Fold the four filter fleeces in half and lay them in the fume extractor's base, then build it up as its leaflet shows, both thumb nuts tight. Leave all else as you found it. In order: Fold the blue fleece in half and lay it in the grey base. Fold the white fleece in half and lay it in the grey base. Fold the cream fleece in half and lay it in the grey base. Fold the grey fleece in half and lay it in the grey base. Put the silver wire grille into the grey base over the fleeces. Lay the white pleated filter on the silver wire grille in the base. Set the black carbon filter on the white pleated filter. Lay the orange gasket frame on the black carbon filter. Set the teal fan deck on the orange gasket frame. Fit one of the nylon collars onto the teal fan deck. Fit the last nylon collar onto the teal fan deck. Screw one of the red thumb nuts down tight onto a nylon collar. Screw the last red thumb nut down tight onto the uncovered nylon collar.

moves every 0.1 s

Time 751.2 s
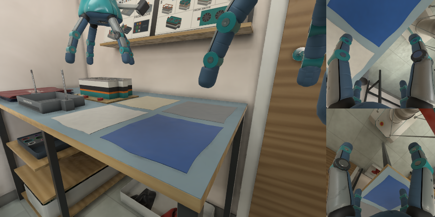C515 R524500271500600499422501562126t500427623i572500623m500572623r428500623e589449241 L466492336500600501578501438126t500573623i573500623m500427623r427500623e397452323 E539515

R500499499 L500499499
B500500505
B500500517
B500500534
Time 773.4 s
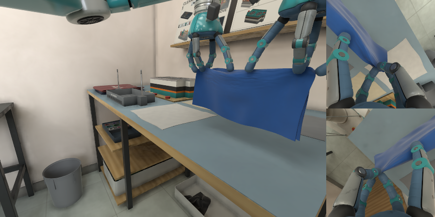C514 R552497310500600501578500563000t500492621i576500622m500503618r476500624e583449245 L524495353500600500422500437000t500499621i576500622m500486621r477500624e457460342 E539515

R470495482 L472495484
R470495482500501500500e498492498 L473495483500501500500
R471495482500502500500e496490498 L473494483500501500500
R470495482e495492499 L472495483499502500500
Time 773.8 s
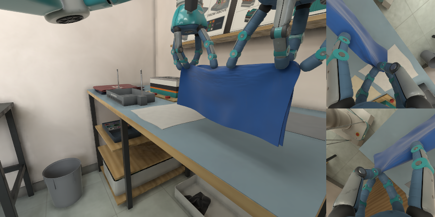C514 R540495303500600500579500561000t500492621i576500622m500503618r476500624e582445244 L512494347500600500421500439000t500499621i576500622m500486621r477500624e444459343 E539515

R470496482e494493500 L472495484
R470495482500501501500 L473495483500501500500
R470495481500502501500 L473495483500501501500
R470495482500502500500 L473495484500502500500
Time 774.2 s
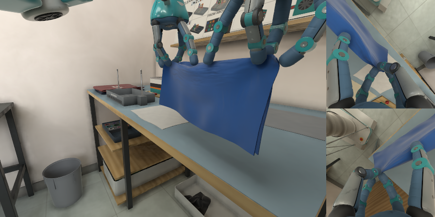C514 R527494296500600500581500559000t500492621i576500622m500503618r476500624e579442244 L501492340500600500420500440000t500499621i576500622m500486621r477500624e432458343 E539515

R471496482 L473495484
R476496485500501500500 L477495486
R483496489 L484496490499501501500
R492498495 L493498495
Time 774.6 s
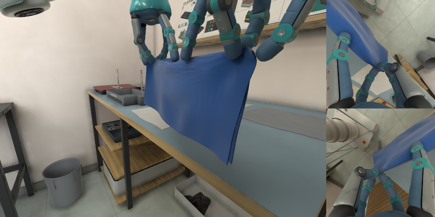C514 R518493290500600500581500558000t500492621i576500622m500503618r476500624e575440245 L492491335500600499419500442000t500499621i576500622m500486621r477500624e423456341 E539515

hold
hold
L499498499
L499498499
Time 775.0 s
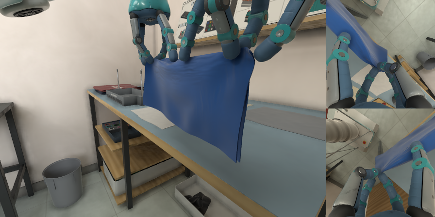C514 R518493290500600500581500558000t500492621i576500622m500503618r476500624e575440245 L492491335500600499419499442000t500499621i576500622m500486621r477500624e423456341 E539515

hold
hold
hold
hold
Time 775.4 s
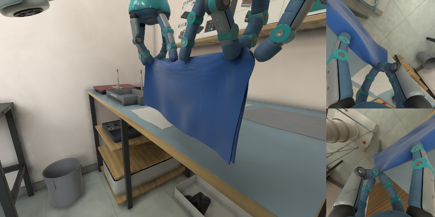C514 R518493290500600500581500558000t500492621i576500622m500503618r476500624e575440245 L492491335500600499419499442000t500499621i576500622m500486621r477500624e423456341 E539515

B499500505
B498500513
B497500523
R497498498 L498498499 B496501532
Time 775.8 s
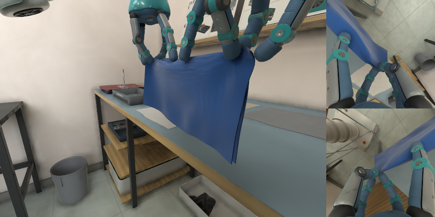C514 R517493290500600500581500559000t500492621i576500622m500503618r476500624e574440245 L491491335500600499419499441000t500499621i576500622m500486621r477500624e423456340 E539515

B494502540
L499499500 B493503547
B492504555
L499499500 B491506563
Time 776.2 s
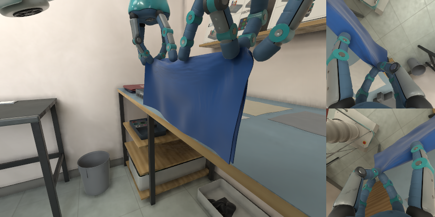C515 R521496293500600500579500561000t500492621i576500622m500503618r476500624e580444249 L494494337500600499421499439000t500499621i576500622m500486621r477500624e427460342 E539515

L499499500 B490507571
R499499500 B490509579
B490511587
L499499500500499500500 B490512594
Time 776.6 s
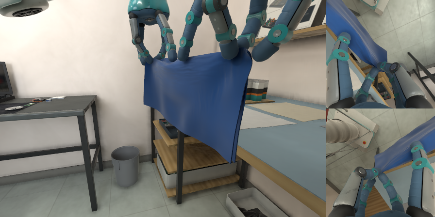C515 R516497290500600500579500561000t500492621i576500622m500503618r476500624e576444246 L489495334500600499421499439000t500499621i576500622m500486621r477500624e423460340 E539515

B490514599
B490517601
R500499500 B490519601
L500499500 B490521603
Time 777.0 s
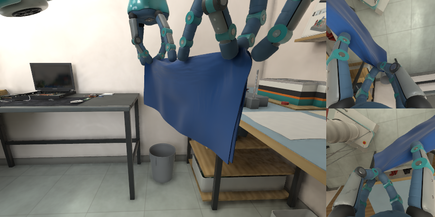C514 R515498292500600500579500561000t500492621i576500622m500503618r476500623e575446247 L488497336500600499421499438000t500499621i576500622m500486621r477500624e422462341 E539515

B490524602
B490526597
R500499500 B490529593
B490532590
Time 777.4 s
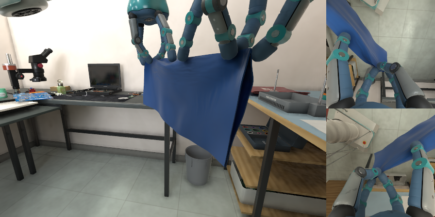C514 R516497291500600500579500561000t500492621i576500622m500503619r477500623e576444247 L489495335500600499421499438000t500499621i576500622m500486621r477500624e423460340 E539515

B490534584
Rr501500500 B490536578
B491539571
B492541563
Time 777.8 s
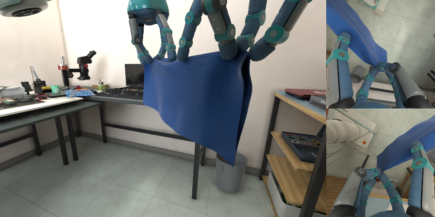C515 R512493293500600500579500561000t500492621i576500622m500503619r478500623e571441248 L485491336500600499421499438000t500499621i576500622m500486621r477500624e419457341 E539515

L500499501 B493543551
B494545535
R502499500 L502499500 B495547524
B495548514
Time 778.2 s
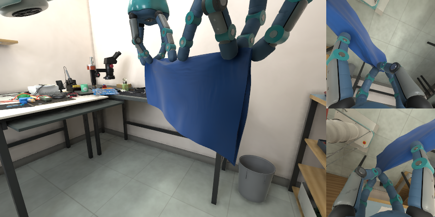C515 R518494294500600500580500560000t500492621i576500622m500503618r478500623e576442249 L492492338500600499420499440000t500499621i576500622m500486621r477500624e423458343 E539515

L500499500
B499550496
B505549498
R499499501 B514550486
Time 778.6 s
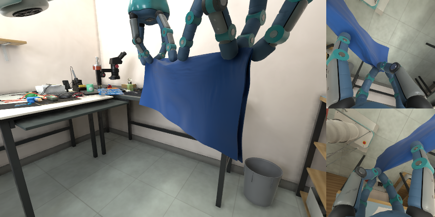C515 R518496293500600501581500559000t500492621i576500622m500503618r478500623e576444249 L492495337500600500420500441000t500499621i576500622m500486621r477500624e423460342 E539515

L503500502500501500500 B521550480
B527549479
B533549478
B540548478
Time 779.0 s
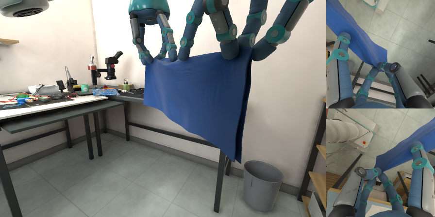C515 R522494292500600500580500560000t500492621i576500622m500503618r478500623e578442246 L496493336500600500419500441000t500499621i576500622m500486621r477500624e425458338 E539515

B546547478
B551546478
B556545478
B560544478
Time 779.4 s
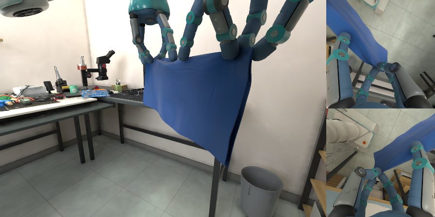C515 R519493290500600500580500560000t500492621i576500622m500503618r478500623e575440243 L493491334500600500419500441000t500499621i576500622m500486621r477500624e421456336 E539515

B563543478
R500499499 B566541478
B568540478
L500499499 B569539478
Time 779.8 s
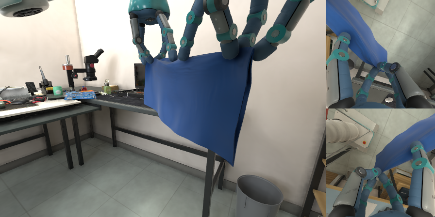C515 R521494292500600500580500560000t500492621i576500622m500503618r478500623e577441245 L495492337500600499420500440000t500499621i576500622m500486621r477500624e423457337 E539515

B569538478
B568537477
B566535477
B564534477
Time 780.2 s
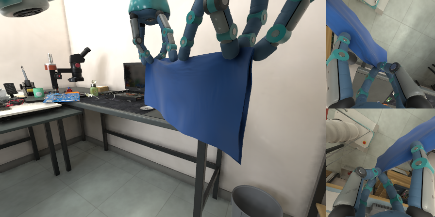C515 R520496294500600500581500559000t500492621i576500622m500503618r478500623e575444246 L495495339500600499419500442000t500499621i576500622m500486621r477500624e423460341 E539515

B561533477
B557532477
B553531477
B548530477
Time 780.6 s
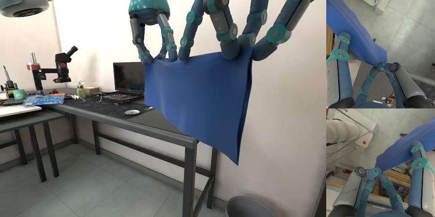C515 R521496292500600500581500559000t500492621i576500622m500503618r478500623e576443245 L495495337500600499419499442000t500499621i576500622m500486621r477500624e424460340 E539515

B542530477
L499498498 B536529477
R499498498 B529529477
B521528477
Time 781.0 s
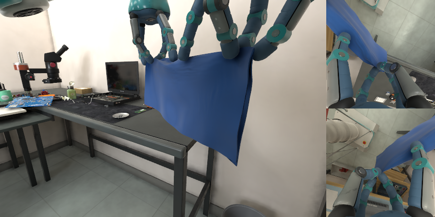C515 R520495292500600500581500559000t500492621i576500622m500503618r478500623e577443246 L494494336500600499419499441000t500499621i576500622m500486621r477500624e424459340 E539515

B514528477
B507528477
B501528475
B499527475
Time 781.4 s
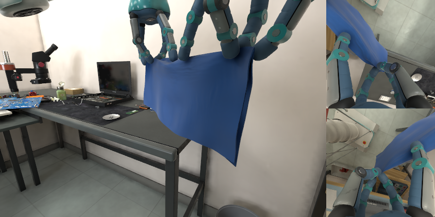C515 R517496290500600500581500559000t500492621i576500622m500503618r478500623e574444246 L492495335500600499419500442000t500499621i576500622m500486621r478500624e421460339 E539515

B499526480
B501525472
B504525461
B506524448
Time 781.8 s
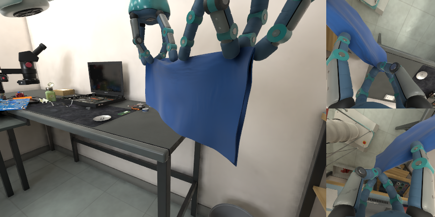C515 R517496293500600500581500558000t500492621i576500622m500503618r478500623e574444248 L492495337500600500419500442000t500499621i576500622m500486621r477500624e421460342 E539515

R500499499 L500499500 B507523431
R502499499500501500500 B508521422
L502499500 B510518416
B512516408
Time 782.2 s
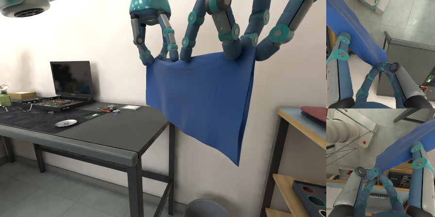C515 R520496291500600500583500556000t500492621i576500622m500503618r478500623e576443246 L496494336500600500417500444000t500499621i576500622m500486621r477500624e423460341 E539515

B513514402
B513511397
L501499499 B513508396
B515504399
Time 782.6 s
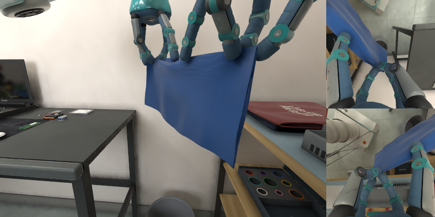C515 R523496290500600500581500558000t500492621i576500622m500503618r478500623e580444245 L497495334500600499419500441000t500499621i576500622m500486621r477500624e428460340 E539515

B516501404
R501499500 B517498406
B517495411
B518491420
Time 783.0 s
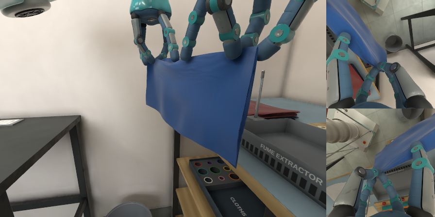C515 R523496289500600500583500555000t500492621i576500622m500503618r478500623e577443245 L499494334500600499417500444000t500499621i576500622m500486621r477500624e425460339 E539515

R500499499 B518488430
B517486443
B515483458
L498498500 B514481467
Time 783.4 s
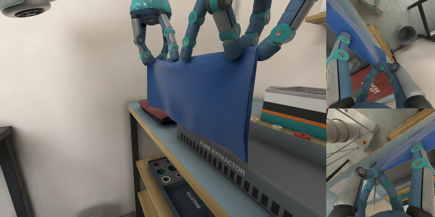C515 R522495291500600500583500556000t500492621i576500622m500503618r478500623e577443246 L497494336500600499418500443000t500499621i576500622m500486621r477500624e425459341 E539515

B512479474
R500499500 B509477480
L499499499 B506476488
B504474497
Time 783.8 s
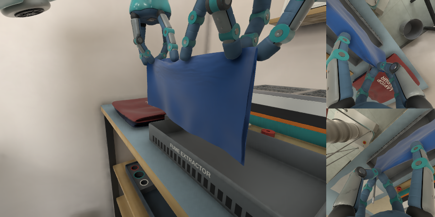C515 R522493292500600500581500559000t500492621i576500622m500503618r478500623e579441248 L496492337500600499420499440000t500499621i576500622m500486621r477500624e426457341 E539515

L497498498 B501473501
hold
hold
hold
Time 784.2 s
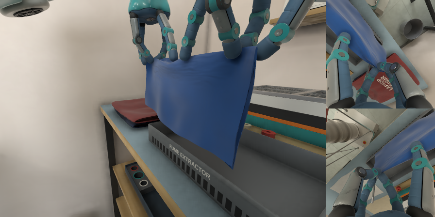C515 R522493292500600500581500559000t500492621i576500622m500503618r478500623e580441249 L495492337500600500420500440000t500499621i576500622m500486621r477500624e426457341 E539515

hold
R500499500
hold
hold
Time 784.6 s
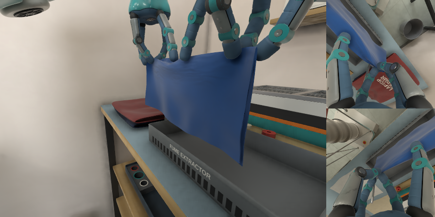C515 R522493292500600500581500559000t500492621i576500622m500503618r478500623e580441249 L495492337500600499420500440000t500499621i576500622m500486621r477500624e426457341 E539515

hold
B500500500
hold
hold
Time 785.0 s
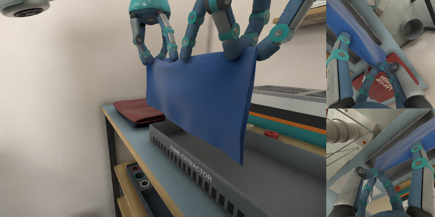C516 R519497291500600500581500558000t500492621i576500622m500503618r478500623e576445246 L493496335500600499419499441000t500499621i576500622m500486621r477500624e424461340 E539515

R500498498 L501498498
R500498497
R501499499500501500500
R500499500
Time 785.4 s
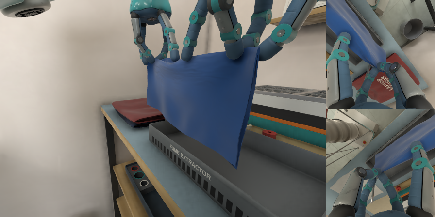C515 R522493292500600500581500559000t500492621i576500622m500503618r478500623e580441248 L496492337500600499420500441000t500499621i576500622m500486621r477500624e426457341 E539515

R499498499500500500500
R498498499 L498498499
R498499500 L497499500
L498499500
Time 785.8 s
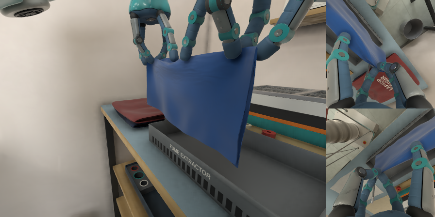C515 R522493293500600500581500559000t500492621i576500622m500503618r478500623e580441249 L496492337500600499420500440000t500499621i576500622m500486621r477500624e426457341 E539515

hold
hold
hold
hold
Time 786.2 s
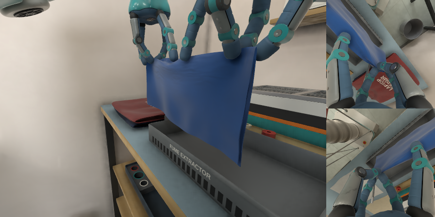C515 R522493293500600500581500559000t500492621i576500622m500503618r478500623e580441249 L495492337500600499420500440000t500499621i576500622m500486621r477500624e426457341 E539515

hold
hold
hold
hold
